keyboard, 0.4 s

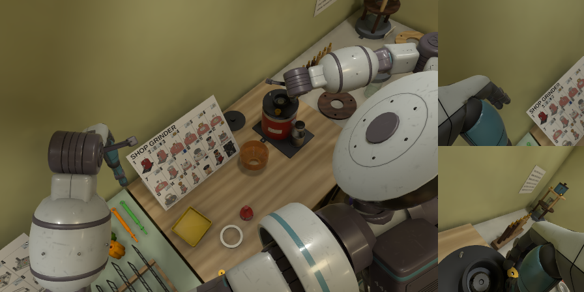R 226 997 849, 0 100 4, 43 -4 90, 12, tips 16 44 151, 33 73 153, 10 79 154. L -343 699 411, 0 100 0, 45 0 -89, 119, tips 21 14 152, 30 -130 154, 6 -130 154. Base. Camera 1208, -7 85 53, 100 9 0

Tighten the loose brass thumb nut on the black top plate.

R> s1 e3 x12 thumb 2 1 0
